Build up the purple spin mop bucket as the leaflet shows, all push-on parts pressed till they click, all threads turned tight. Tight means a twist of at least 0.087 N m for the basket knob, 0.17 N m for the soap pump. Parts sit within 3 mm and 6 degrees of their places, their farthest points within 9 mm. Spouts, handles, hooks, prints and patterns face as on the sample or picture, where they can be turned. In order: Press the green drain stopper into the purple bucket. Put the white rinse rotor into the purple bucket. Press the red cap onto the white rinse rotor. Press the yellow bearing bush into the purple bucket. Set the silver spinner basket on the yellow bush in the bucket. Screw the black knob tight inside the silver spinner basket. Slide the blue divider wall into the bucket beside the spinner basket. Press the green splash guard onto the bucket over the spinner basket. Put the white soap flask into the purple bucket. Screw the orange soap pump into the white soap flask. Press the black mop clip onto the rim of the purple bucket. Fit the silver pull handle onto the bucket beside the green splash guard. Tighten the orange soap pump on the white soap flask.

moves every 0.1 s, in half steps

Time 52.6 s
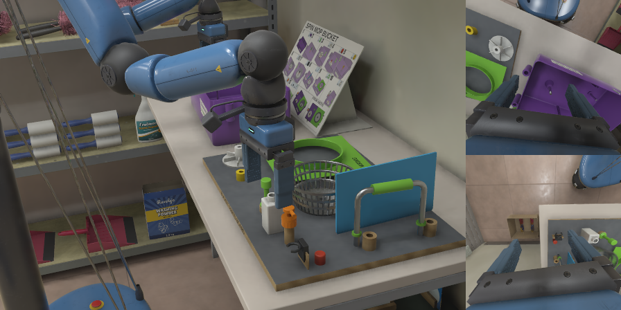C525 R511617450500600500456500590094e449574498 L483617636500600500456500590094e406578630

R500500500500500500460 L500500500500500500460
R498496506501502498460 L493504502500498500460
R495492515502504494460 L479512506500494500460
R487484534504506487500 L458526514499488502460
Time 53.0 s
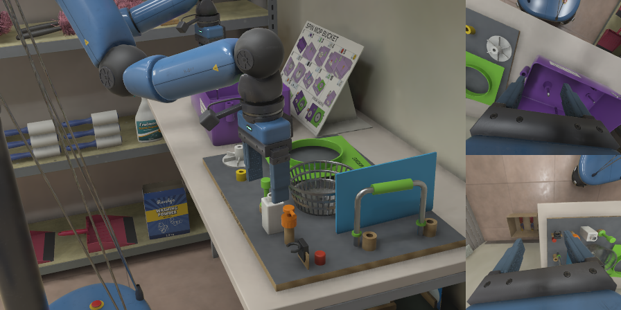C525 R511616452503600501458501591073e448575499 L480619637500600500453500588066e404579630

R482472551507512479468 L435542521499482502460
R480464565510514474500 L416550526501476504460
R478462571511516472500 L409552528500474506460
R480470571510516474500 L407554527500474508470
